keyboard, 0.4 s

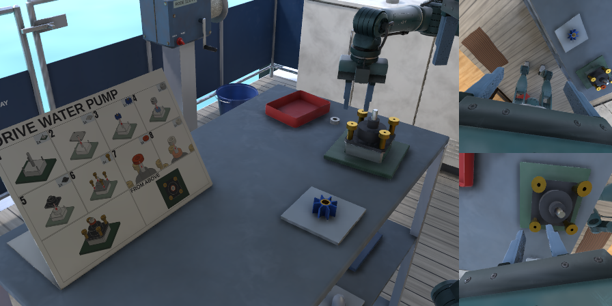R 323 500 1035, 0 100 1, 97 0 -25, 38. L 334 243 614, 0 100 0, -9 0 100, 110. Base. Camera 1510, 0 53 85, 100 -1 0

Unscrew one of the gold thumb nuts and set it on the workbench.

R> a3 f18 s3 e3
